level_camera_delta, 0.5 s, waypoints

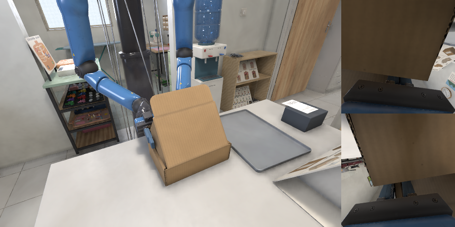R -62 344 409, 37 10 -92, 93 -4 36, 24. L 141 343 489, 45 9 -89, 89 4 46, 7. Base. Camera 1234, -3 51 86, 100 5 0

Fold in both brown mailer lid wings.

R462487534524491524499 L500502500501500501497 B500500500
